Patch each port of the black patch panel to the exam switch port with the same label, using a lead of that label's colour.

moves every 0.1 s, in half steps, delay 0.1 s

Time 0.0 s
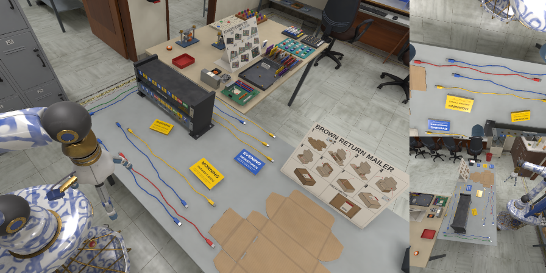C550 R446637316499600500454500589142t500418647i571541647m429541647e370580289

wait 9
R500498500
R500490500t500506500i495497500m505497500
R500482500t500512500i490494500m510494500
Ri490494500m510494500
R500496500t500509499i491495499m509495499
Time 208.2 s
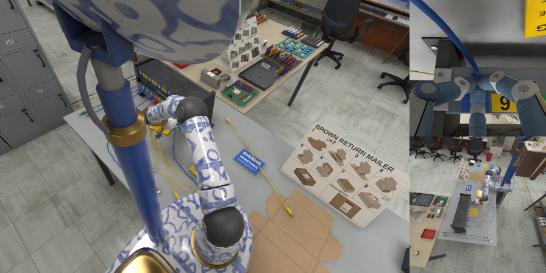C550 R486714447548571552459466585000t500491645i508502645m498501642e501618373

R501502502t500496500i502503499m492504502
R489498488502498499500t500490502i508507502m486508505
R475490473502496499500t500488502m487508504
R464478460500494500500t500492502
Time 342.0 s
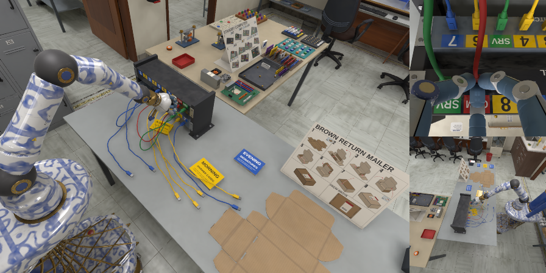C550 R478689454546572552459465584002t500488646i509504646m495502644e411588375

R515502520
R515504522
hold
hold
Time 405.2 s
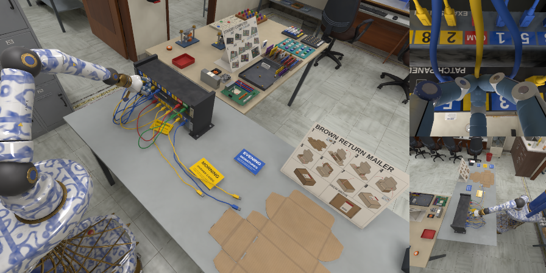C550 R441690487550566557456462582000t500492645i507504645m497502643e371602397

R514504518t500504498i494498497m502499499
R515504520
R517504523
R516506518
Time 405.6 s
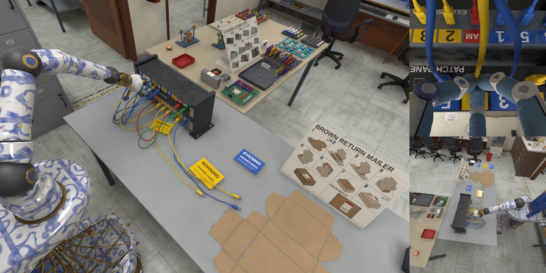C550 R441689488550566556457463582000t500491645i508504645m495502644e371603398

hold
hold
hold
R510504514t500503499i495498498m501499499
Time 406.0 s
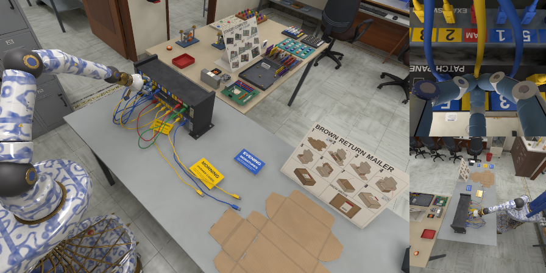C550 R442689488550566556457463582000t500490645i508504645m495502644e372603398

R503504506t500498500i501501500m496502501
R493502495t500493501i506505501m490506502
R482496481502500500500t500491501i508506501m489507502
R470486468500504500500t500491502
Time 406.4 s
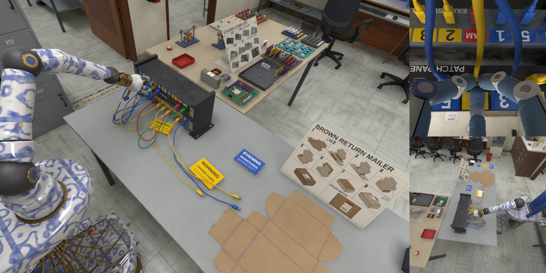C550 R441689487550566556457462582008t500487646i510506646m490505645e371602398

R463472461500506500500t500496501m495503501
R460460456500510502500
R464454451498514502500
R484458439498518502500i501500500
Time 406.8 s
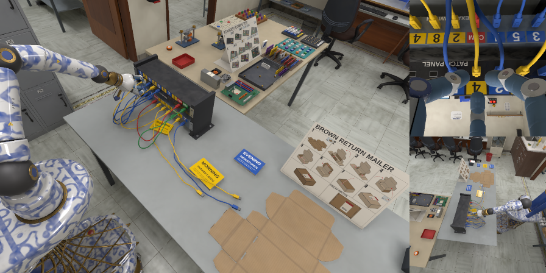C550 R433682478552566554462462584021t500480647i516509646m484509646e361596392

R515470433498520502500
R553484426498522502500
R580496418498524502500
R595500412498524502500
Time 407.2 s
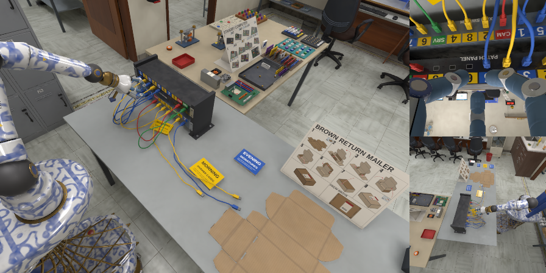C550 R439677463559567545475462589022t500480647i517509646m484509646e354591386

R599504411496524501500
R597504414498524502500
R594504418498522502500
R594510416497522504500
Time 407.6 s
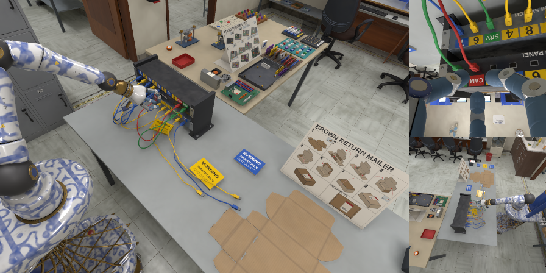C550 R460678444564569533491464593022t500480647i517509646m484509646e364588385

R594518416499524504500
R594528416500524502500
R592538418498522502500
R592544418498522502500
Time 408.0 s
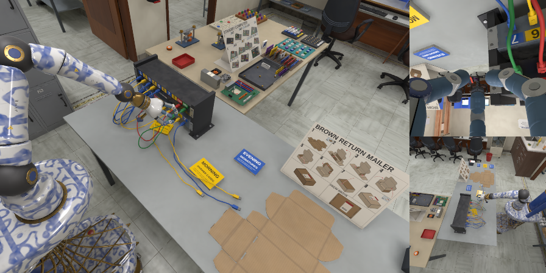C550 R481683425568571521508464593022t500480647i517509646m484509646e378587385

R592546418500524502500
R590546420499524504500
R587544423499522504500
R590544422500522502500
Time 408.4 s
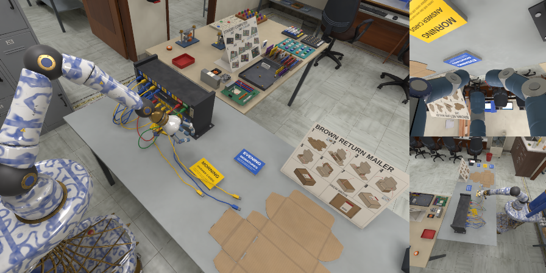C550 R501693408568573509525466590022t500480647i517509646m484509646e396593388

R590542420500522502500
R592538418500522502500
R594534416500522502500
R594530416500522502500
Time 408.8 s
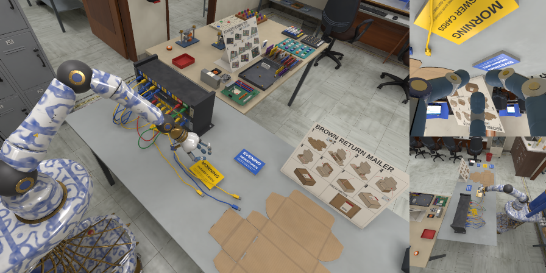C550 R521702389567574497541467585022t500480647i517509646m484509646e414602386

R595526414502522502500e576556474
R594524416502522502500e573562472
R592526420500522502500
R583530427500520502500
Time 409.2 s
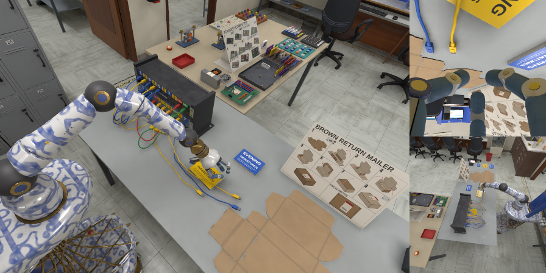C550 R541709371564576486556467576022t500480647i517509646m484509646e431614380

R569536439502518502500
R546542460502516500500
R525546479500514500500
R511538493500508500500
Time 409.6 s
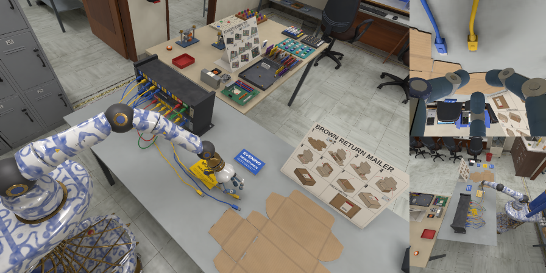C550 R554717359560577478566468568022t500480647i517509646m484509646e443630374

R502526498500504498500
R500512500500502498500
R500504502
hold
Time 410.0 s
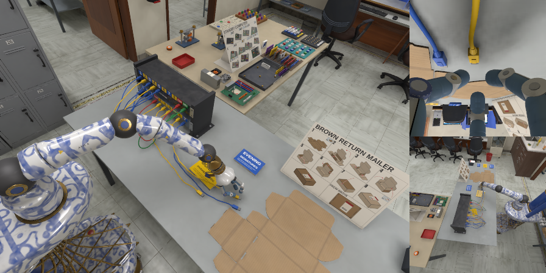C550 R555722358560577476568468566022t500480647i517509646m484509646e445637374

hold
R503506496500498500500
R507514491
R512524489500496500500
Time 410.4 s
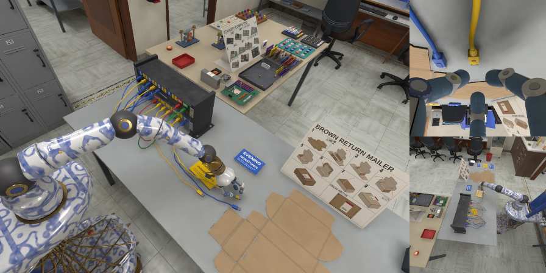C550 R555723358560577476568468566022t500480647i517509646m484509646e445638373

R510530489500494500500
R505530493
R502526498
R502518502
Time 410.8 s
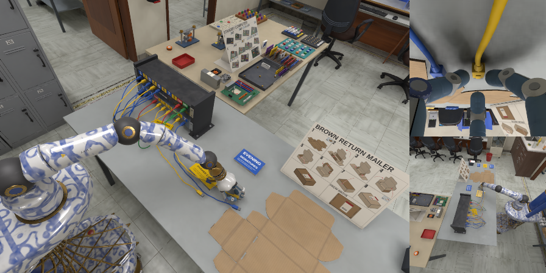C550 R557730356560577477566468568022t500480647i517509646m484509646e448642370

R500510500
hold
hold
R500506500t500501500i498499500m502499500
Rt500504500i496498500m504498500
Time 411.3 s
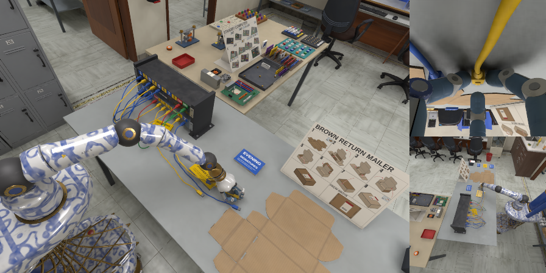C550 R557731356560576477566468568021t500483646i516509646m484509646e448644370

hold
Rt500498501i499499500m504498500
Ri502500500m504498500
Rm504498500
